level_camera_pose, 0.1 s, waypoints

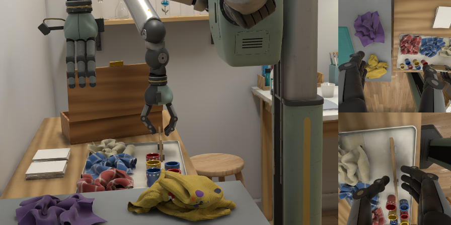R -50 424 1670, -1 100 0, 100 1 5, 25, tips 0 -21 143, 23 22 146, 0 22 146, -23 22 146. L -206 180 1254, 1 100 0, -5 0 100, 126, tips 0 76 145, 23 -74 147, 0 -74 147, -23 -74 147. Base. Camera 511, -1 22 98, 100 5 0
R488606668499600500600501505025t500500500i500500500m500500500r500500500 L449545563501600500495500600126t500500500i500500500m500500500r500500500 B500500500

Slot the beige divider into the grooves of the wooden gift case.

R488608668499600500600501505027t500499501i500499500m500499500r500499500 L449545563500600500495500600126
